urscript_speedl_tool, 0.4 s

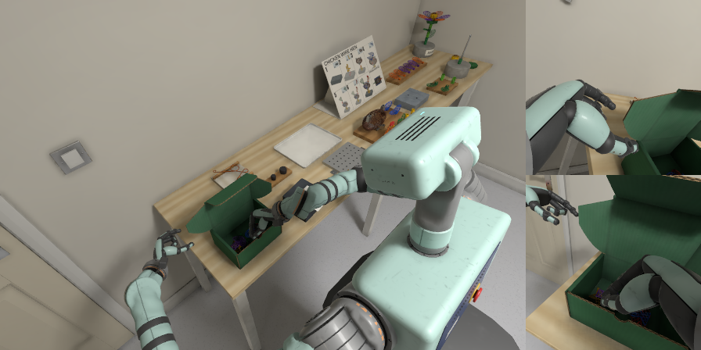R -91 773 510, -42 82 -40, -70 -1 72, 0, tips 12 35 104, 15 42 105, 6 36 60. L -294 733 483, 66 37 66, 70 3 -72, 36, tips 13 -6 105, 13 -72 106, 6 -37 62. Base. Camera 1698, -5 71 70, 100 8 0

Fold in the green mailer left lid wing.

speedl(in_tool([-0.022, 0.000, 0.035, -0.01, 0.00, 0.02]), a=5) # right
rq_move(255) # right
set_thumb([-0.001, -0.011, 0.004]) # right
set_index([-0.002, 0.007, 0.004]) # right
set_middle([0.000, 0.000, -0.006]) # right
speedl(in_tool([0.005, 0.000, 0.011, 0.00, 0.00, 0.00]), a=5) # left
rq_move(141) # left
set_thumb([0.000, 0.000, 0.000]) # left
set_index([0.000, 0.000, 0.000]) # left
set_middle([0.000, 0.000, 0.000]) # left
set_base([0.000, 0.000, 0.000])
